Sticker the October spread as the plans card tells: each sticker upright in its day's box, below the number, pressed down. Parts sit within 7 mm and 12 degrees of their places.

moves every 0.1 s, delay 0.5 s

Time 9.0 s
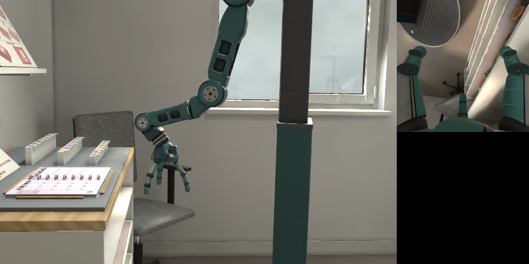C507 R472601672500600500402500521148t500416653i573542653m427542653e514516662

hold
R504503495501503501500t500506500i495497500m505497500
R510507486502507503500t500512500i490494500m510494500
R516509478503511504500t500511500i490494500m510494500
R519508474503515505500t500509500i491495500m509495500
R520504473503517506500t500506500i491495500m509495500
R518499474503517505500t500505500i491495500m509495500
R515494475503517504500t500505500i491495500m509495500
R512489475502517504500t500507500i491495500m509495500
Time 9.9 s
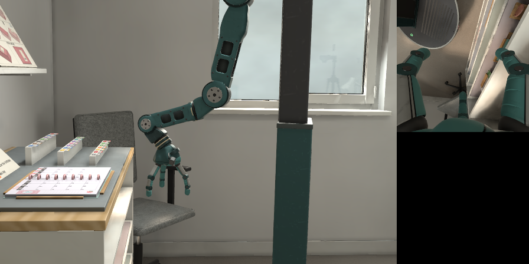C507 R475603667496600503405496531130t500427653i563537653m437537653e520518660

R509482474502517504500t500508500i490494500m510494500
R505475473502518504500t500508500i490494500m510494500
R502468471501517504500t500508500i490494500m510494500
R500462469500516504500t500508500i490494500m510494500
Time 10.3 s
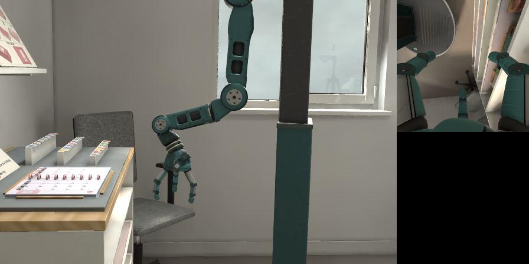C507 R483603656491599510416487553109t500434653i553531653m447531653e534519658

R497459469499515505500t500508500i489494500m511494500
R494459469499513506500t500510500i489494500m511494500
R493459470499512507500t500512500i489493500m511493500
R492458470497512507500t500512500i489493500m511493500
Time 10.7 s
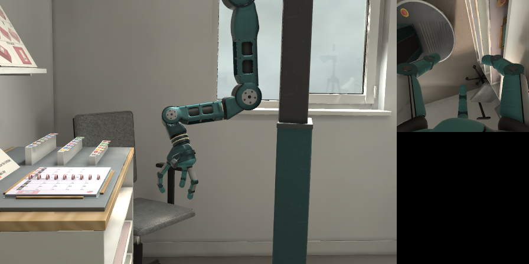C507 R485593644488598516434480572084t500444653i541524653m459524653e543518660

R492458470496513508500t500513499i490494499m510494499
R491459470495513509500t500513499i494497499m506497499
R491461471493512510500t500513500i496498500m504498500
R491464474492512510500t500503500i498499500m502499500
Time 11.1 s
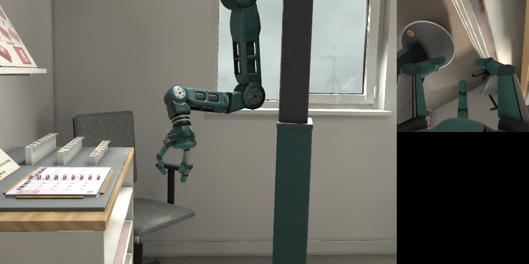C507 R483575630483597518451476584056t500457653i528516653m472516653e544518663

R491467476491513510500t500505498i490494496m510494496
R490469477491512510500t500503500i499500500m501500500
R490471479490511510500t500504499i496498498m504498498
R489472481489511510500t500510496i489494494m511494494
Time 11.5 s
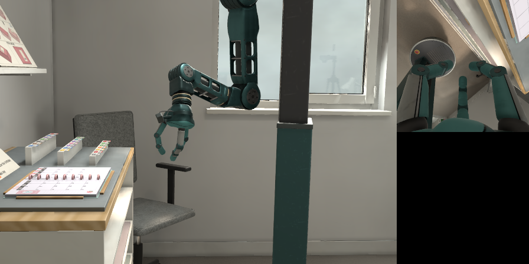C507 R479557617473595515471477593031t500473652i519511652m481511652e539518662

R489474483489511510500t500500501i502501501m498501501
R488475485489510510500t500503499i498499499m502499499
R488475487489509511500t500497503i509505504m491505504
R487475488489509511500
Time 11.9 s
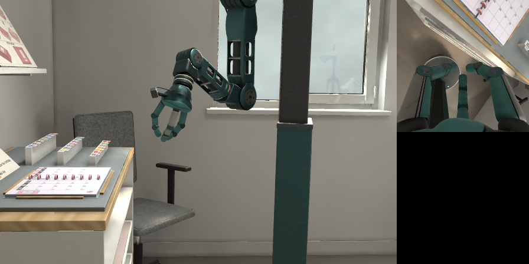C507 R474543607461592508491487599021t500478652i515509651m485509651e536519661

R486475489488508511500
R486475490488508512500t500499500
R487475492489507513500
R487474493489506513500
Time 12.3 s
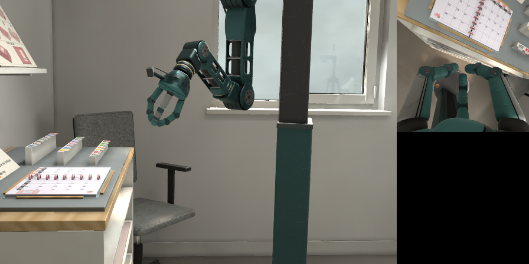C507 R468532600448586501507504600015t500481651i512507650m488507650e535519660

R487475495490505513500
R489477497491504512500
R492482498493503510500
R494487498495502508500
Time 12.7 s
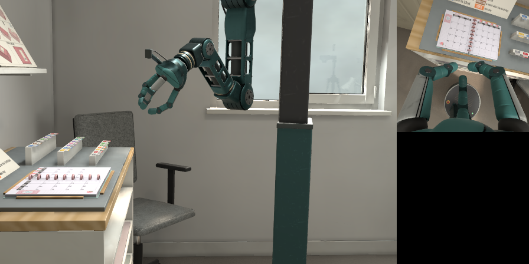C507 R462520596434575494517522596024t500479652i518510652m482510652e535519660

R496492499497501505500
hold
hold
hold
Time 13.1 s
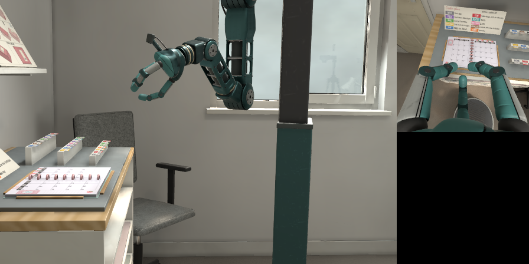C507 R457510594422561489517538591025t500479652i518510652m482510652e535519662

B501500495
B503500482
B506500464
R499500501 B509500449
R498500502500501500500 B511499439
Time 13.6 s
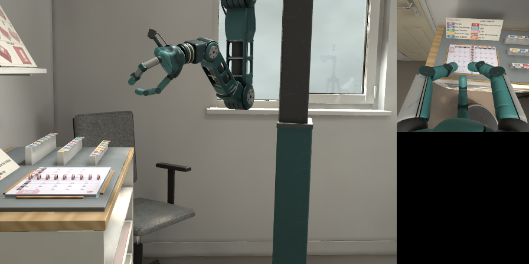C507 R456508594419557489517541590025t500479652i518510652m482510652e536519662

B511499434
B511499435
B510499441
B509500452
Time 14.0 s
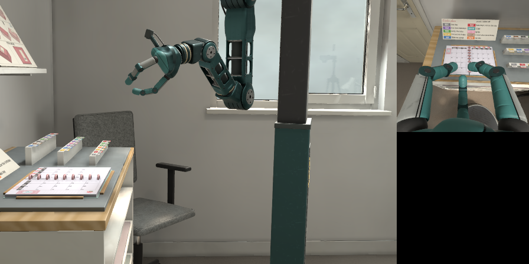C507 R451508601418557494523541588025t500479652i518510652m482510652e534519664

R501500500 B506500468
B503500485
R501500498 B508500497
B522500501
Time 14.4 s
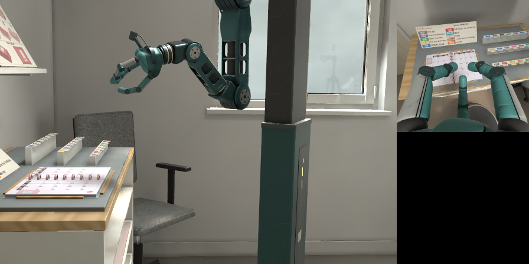C507 R437508624419557511540541582025t500479652i518510652m482510652e532519669

R499500500500499500500 B536500501
B544500500
B542500500
B531500500
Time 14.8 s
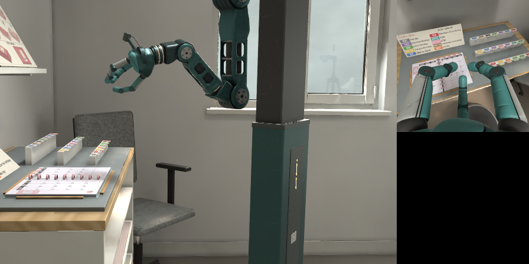C507 R433508634420557518547541578025t500479652i518510652m482510652e531519671

B514500500
R509497494
hold
hold
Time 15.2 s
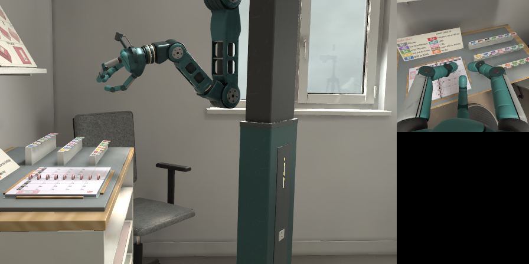C507 R420508642420557517546541579025t500479652i518510652m482510652e517519680

hold
hold
hold
hold
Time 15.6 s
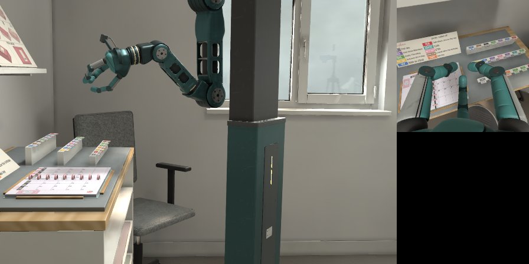C507 R415508645420557517546541579025t500479652i518510652m482510652e514519682

hold
hold
hold
R498504502e500503500
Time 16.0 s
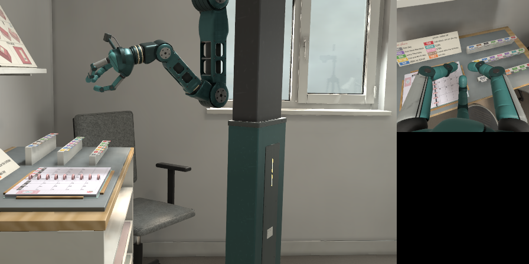C507 R415508645420558517546541579025t500479652i518510652m482510652e514519682

R498509501e500509500
R500515500e500515500
R501519499e500519500
R501525499e502521502
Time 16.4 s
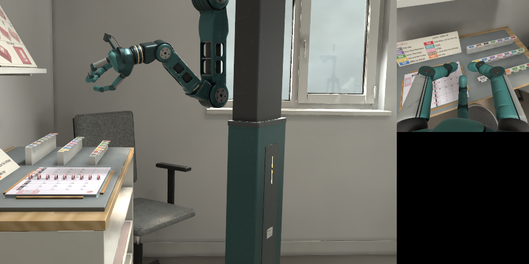C507 R416508644420557517546541579025t500479652i518510652m482510652e514519682

R500526500e503521502
R499523501e501521501
R499521501e500521500
R500520500e500521500
